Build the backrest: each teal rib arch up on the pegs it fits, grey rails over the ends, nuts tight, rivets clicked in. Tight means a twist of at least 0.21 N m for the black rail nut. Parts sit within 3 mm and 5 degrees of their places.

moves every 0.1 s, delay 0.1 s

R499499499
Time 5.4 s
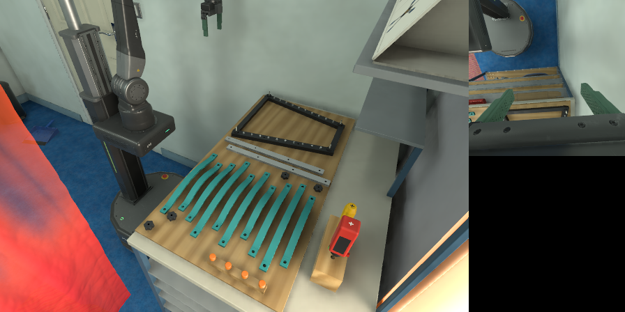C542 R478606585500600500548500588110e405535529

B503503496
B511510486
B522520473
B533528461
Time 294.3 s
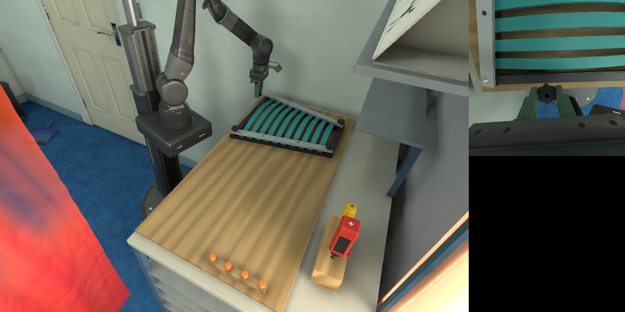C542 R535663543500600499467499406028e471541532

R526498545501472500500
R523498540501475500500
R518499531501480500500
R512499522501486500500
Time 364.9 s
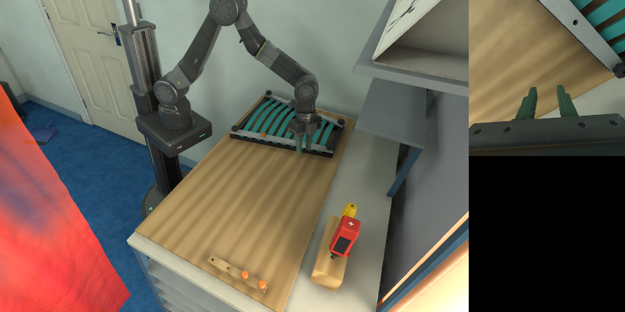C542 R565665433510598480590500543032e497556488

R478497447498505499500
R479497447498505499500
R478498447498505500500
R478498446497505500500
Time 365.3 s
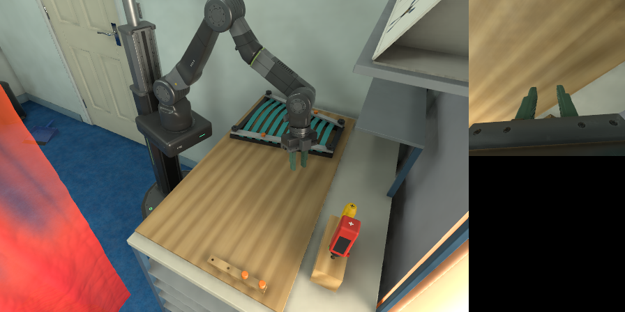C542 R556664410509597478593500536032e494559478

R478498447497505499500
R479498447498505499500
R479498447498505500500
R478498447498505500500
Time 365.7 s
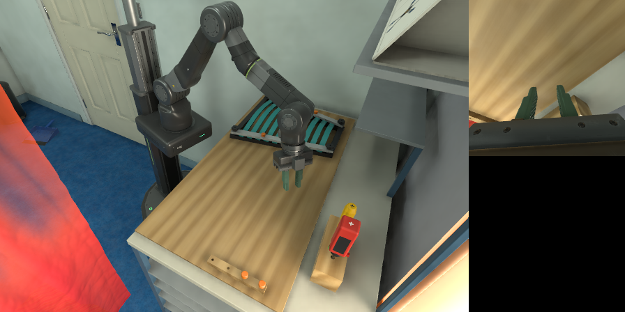C542 R547664387508596474596500529032e492563466

R478498448497504499500
R478497447497504499500
R479497447498505500500
R479498447498505500500
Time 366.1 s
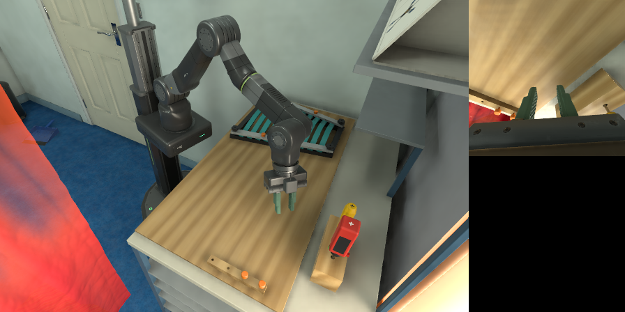C542 R538663364507595471597500522032e490571454

R478498448497505499500
R478497448497505499500
R479498448498505500500
R480499450498505500500
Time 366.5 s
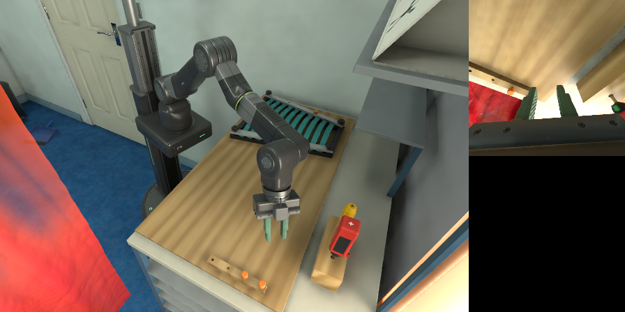C542 R528662341505595468599500515032e488583441

R481498453498504500500
R484497462498503500500
R488498472498503500500
R493498483
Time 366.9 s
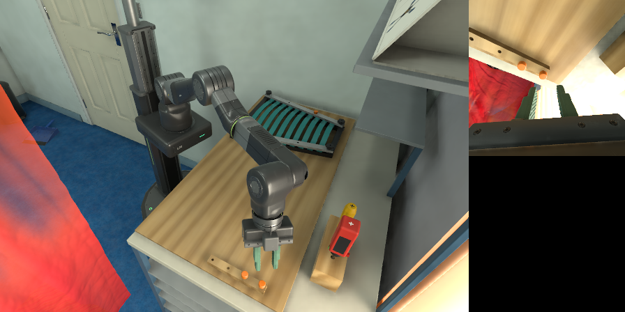C542 R521662324503594466600500510032e486598430

hold
hold
hold
hold
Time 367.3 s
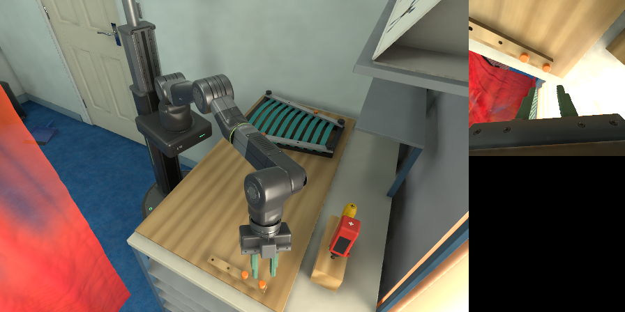C542 R521662322503594465600500509032e486600429

hold
R501499503
hold
hold
hold
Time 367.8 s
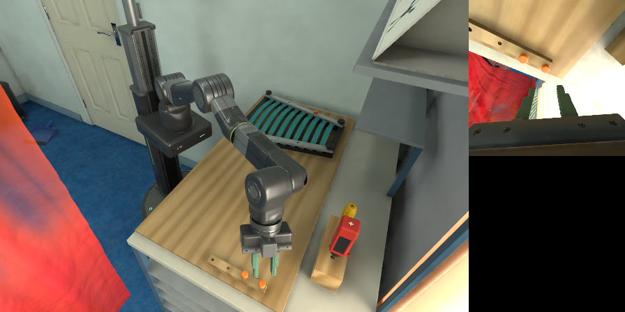C542 R521662322503594465600500509032e486600429

R500512501
R500524501
R500529501
R499525502
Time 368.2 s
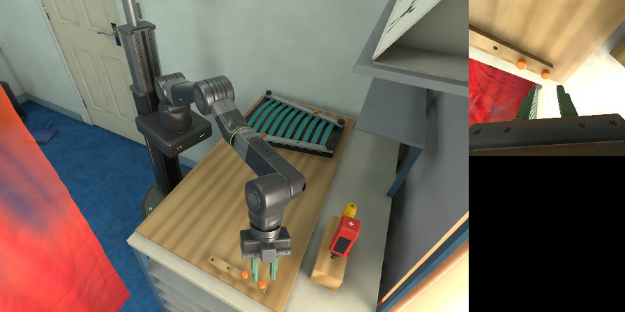C542 R521670322503594465600500509032e487602428

R499521502
R500515501
R500508501
hold
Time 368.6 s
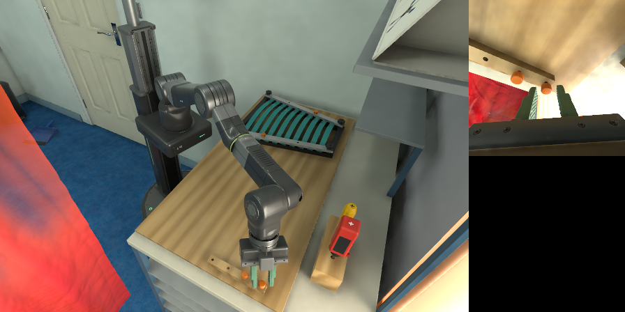C542 R521678322503594465600500509032e487604427

hold
R500499502500500499468
hold
hold
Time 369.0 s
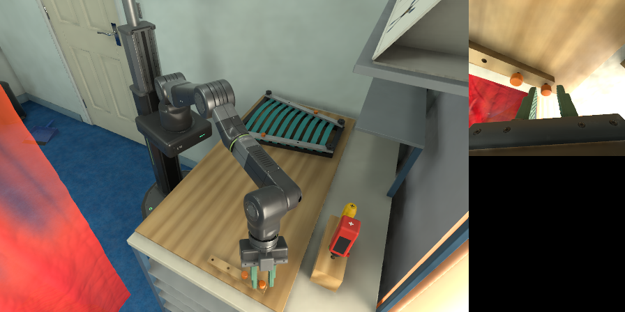C542 R521678322504594465600500509021e487603427

hold
hold
hold
R500485501
R501471504
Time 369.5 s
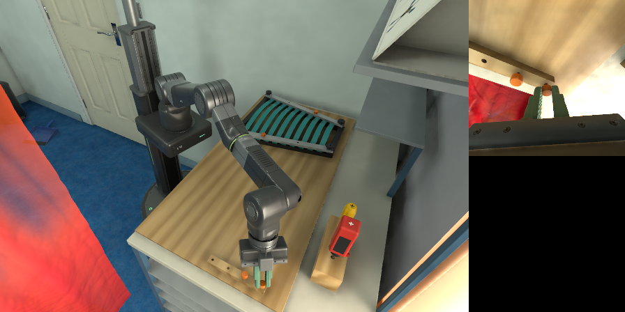C542 R521676322504594465600500509015e487603428

R505464517500498500500
R510469532500495500500
R514480544500493500500
R515492551500491500500
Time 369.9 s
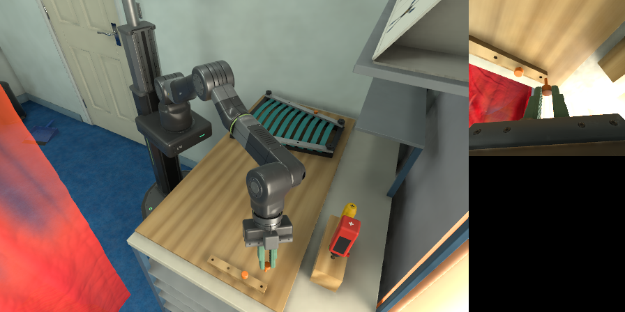C542 R525664333506594465599499516015e486586437

R517499553500491500500
R517499554501491500500
R517499554501491501500
R517499553500491500500
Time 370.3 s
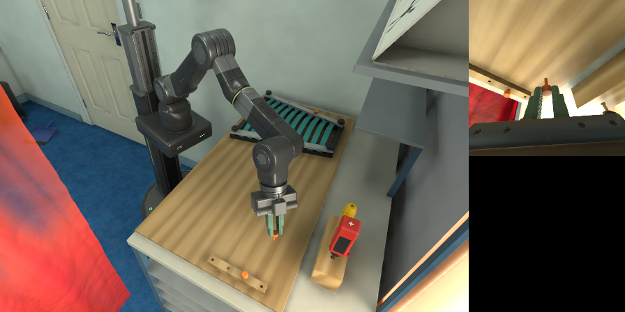C542 R533664356510594466596500529015e487571451

R517500553500491500500
R516499553501491500500
R517499554501491500500
R517499554500491500500
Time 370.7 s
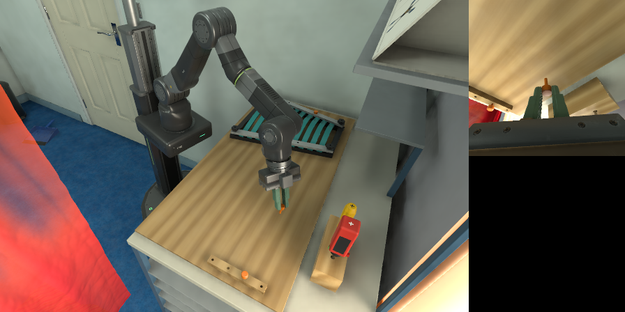C542 R540664379515594468591500542015e487562463

R516499553500491500500
R516499553500491500500
R517500553501491500500
R517500553501492500500
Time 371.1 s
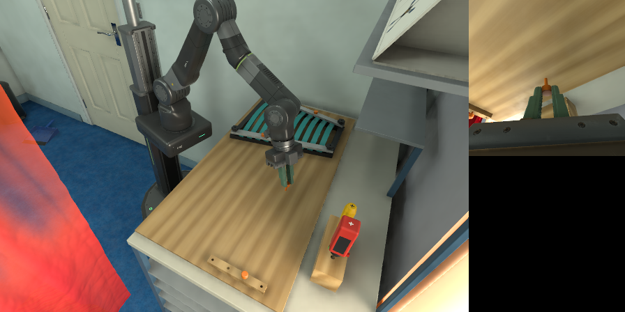C542 R548664401519594470585500553015e488555476

R516499553500492500500
R516498553500491500500
R516499553501491500500
R517500553501491500500
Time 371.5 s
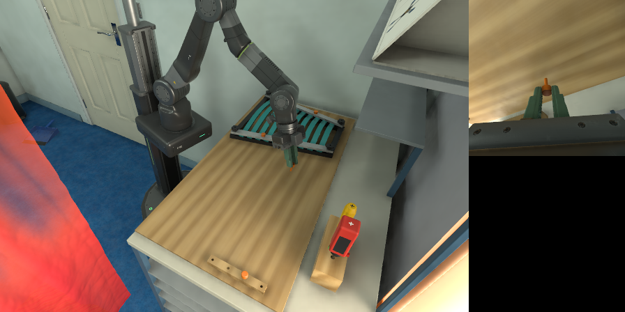C542 R556663424522594473577500564015e488551487

R516500553500491500500
R516499553500491500500
R516499553500491499500
R516500552501491499500
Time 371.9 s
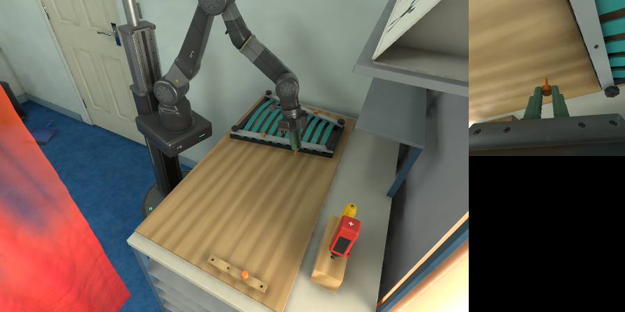C542 R564664447526594476568501573015e488549497

R514499549501491500500
R512500543500492500500
R508504529500495500500
R504507515
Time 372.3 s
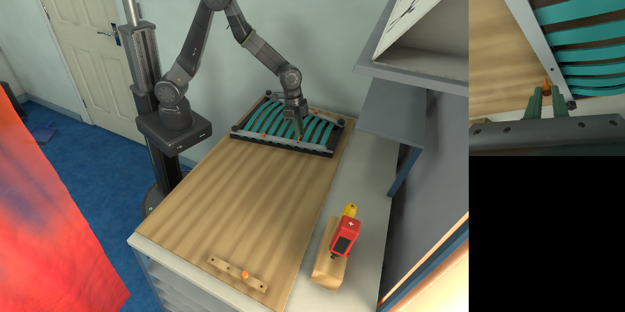C542 R569664464528594478560501580015e490548504

R501506505501499500500
hold
hold
hold
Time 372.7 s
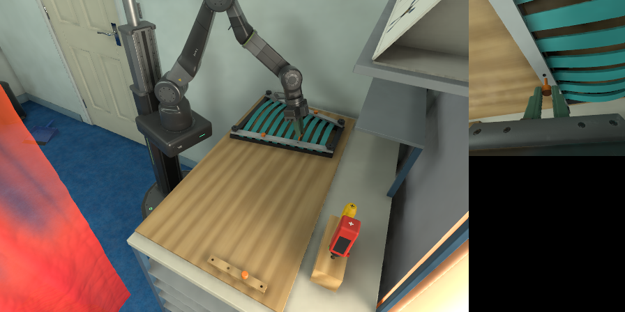C542 R570666465528594479559500581015e491549505

hold
hold
R498499499
R497499499
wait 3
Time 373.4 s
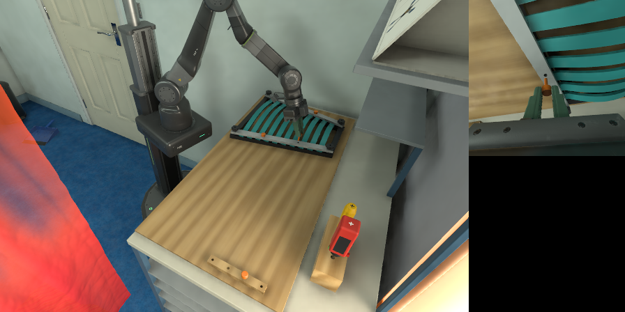C542 R570666465528594479559500581015e491549505

R499500500
R499502499
R498504499
R498505500
R498505501
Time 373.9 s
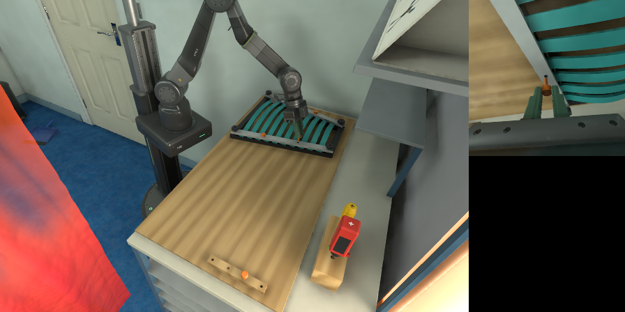C542 R569668465528594479559500581015e492550504

R499505500
R499505500
R499505500
R499504500
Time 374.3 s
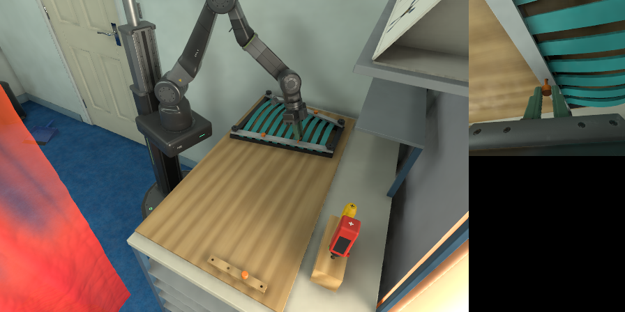C542 R569670465528594479559500581015e493551504

R499504500
R499505500
R498505500
R498505500
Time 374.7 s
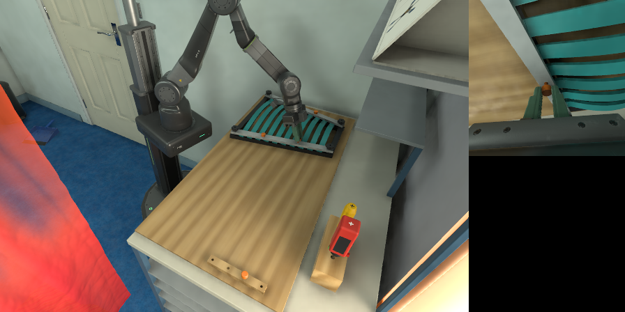C542 R570673465528594479559500581015e495552504

R499504500
R499505500
R499506500
R498505500
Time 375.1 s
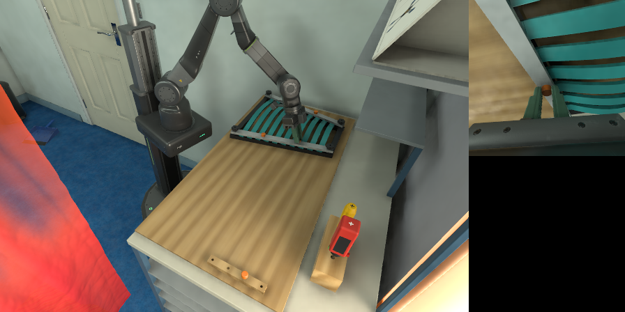C542 R570675465528594479559500581015e496553503

hold
R498502500500500500500
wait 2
R498501500
R498500500
R498499500
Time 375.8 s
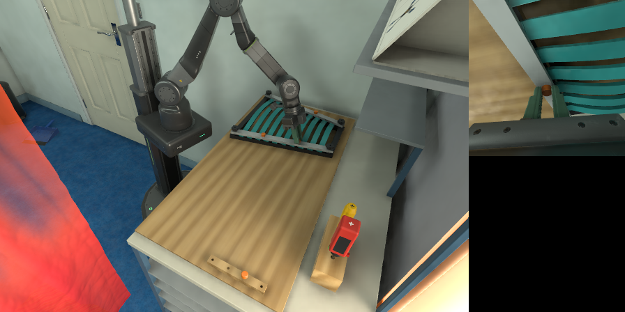C542 R570675465529594479559500581015e496552503

R498498500
hold
hold
hold
R498498500500500500515
R498498500500500500513
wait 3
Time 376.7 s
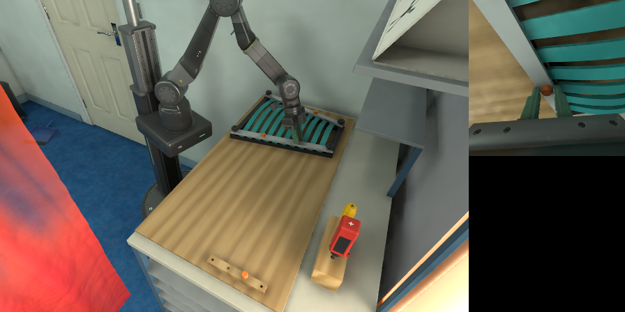C542 R569675465529594480559500581028e496552503

R499499500
R499492499
R498479497
R493475486500502500500
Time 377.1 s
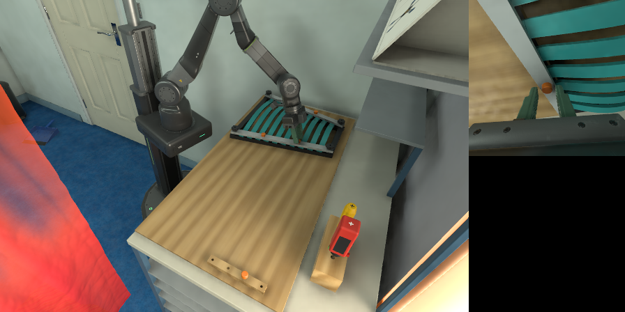C542 R569671464528594479559500581028e493551504

R485483467501506500500
R479493452501509501500
R477497446501510501500
R477497447500510501503
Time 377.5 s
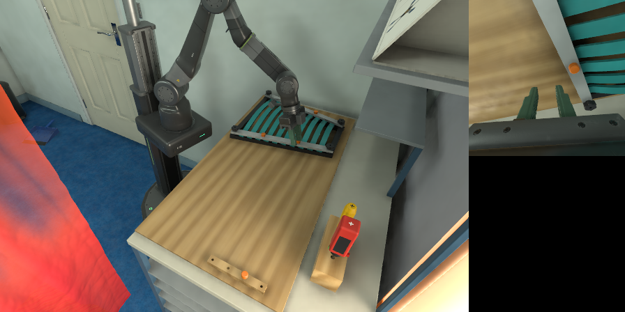C542 R562666447525594478568499574028e489549496

R476497448500510501500
R476498448501510501500
R477498448501510501500
R477498448500510501500
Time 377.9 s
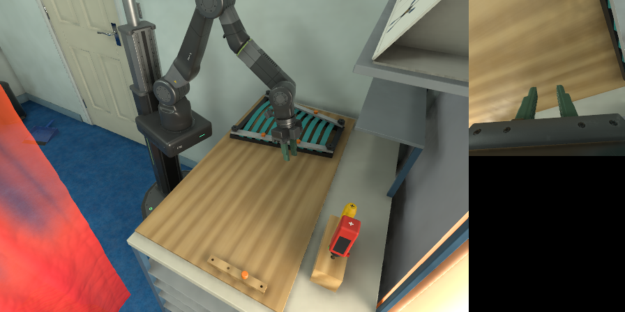C542 R552666424521595476578499563031e487551486

R477497448500509501500
R477497449501509501500
R477497449501510501500
R477497448500510501500
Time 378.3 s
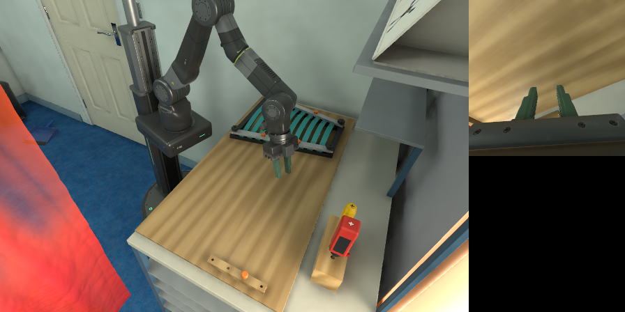C542 R542665402516596475586499551031e486554475

R477498448500510501500
R477498449501510501500
R477497449501509501500
R477497449501509500500
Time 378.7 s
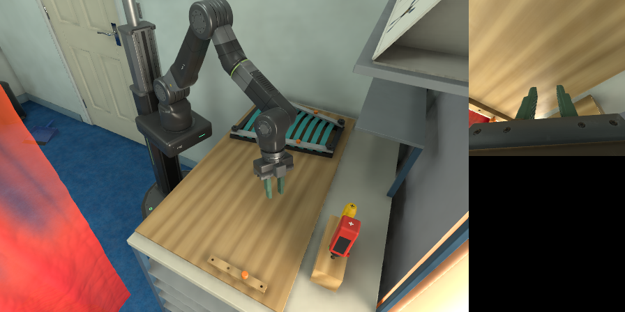C542 R532664380511596475592500538031e484560462

R477498449500510500500
R477498449500510501500
R478497449501510501500
R478497449501509500500
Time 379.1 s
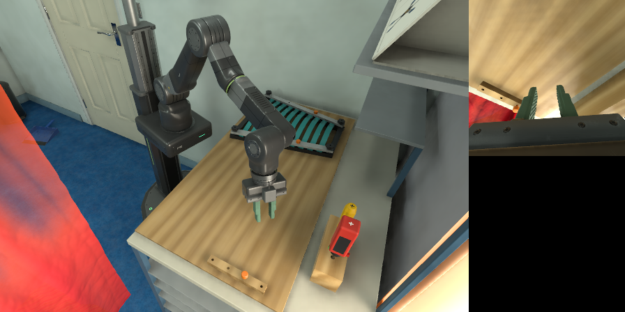C542 R523663357506597475597500524031e483570449

R478498449501509500500
R478498451500509500500
R480498455500509500500
R483497463500507500500
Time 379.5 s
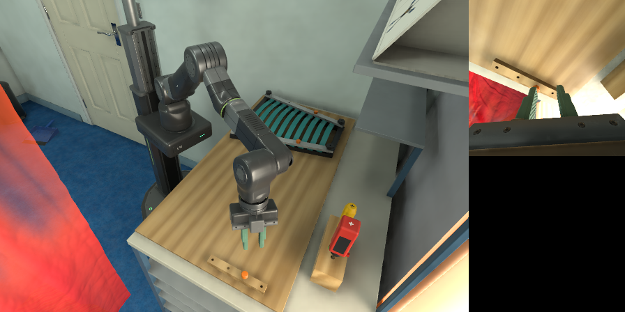C542 R513663336503597476599500511031e481584435

R488498474500505500500
R493498485500503500500
hold
R500499500
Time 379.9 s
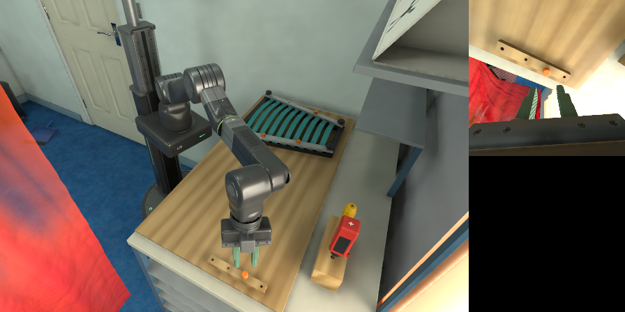C542 R510662328502597477600500506031e480593429

hold
R500499501
R500506501
R500517501
R500526501
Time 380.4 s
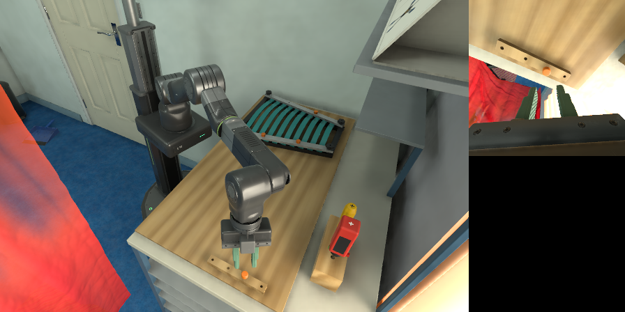C542 R510664328502597476600500506031e481594429

R500527502
R500523502
R500518502
R500511501
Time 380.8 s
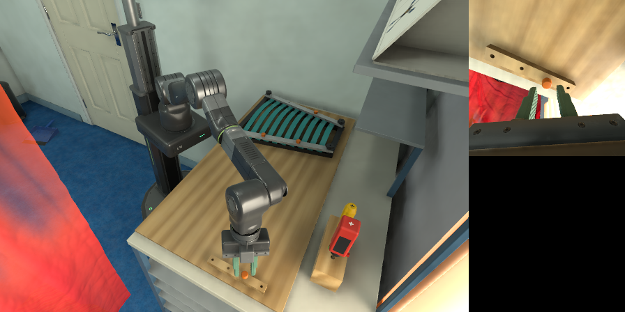C542 R510676328502597477600500506031e481597428

R500504501
hold
R500499502500500500469
hold
hold
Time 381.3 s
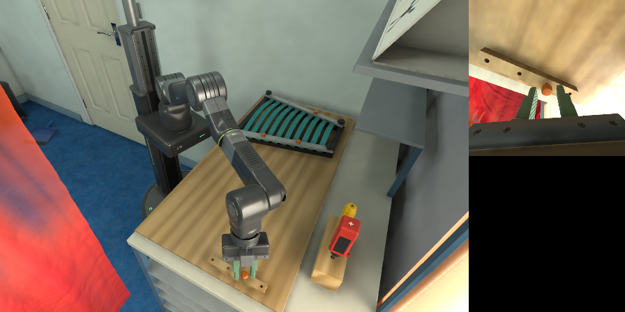C542 R510678328502597477600500506031e482597427

hold
hold
hold
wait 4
R500499503
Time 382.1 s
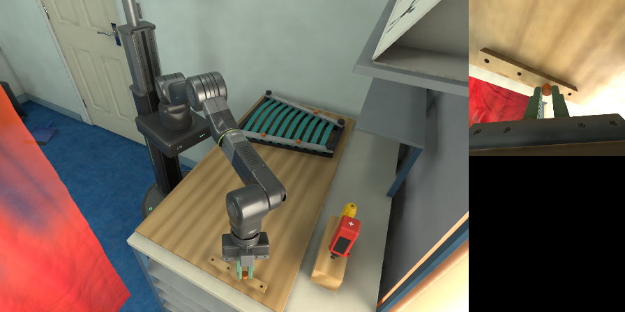C542 R510678328502597477600500506015e482597427

hold
hold
hold
R501485502
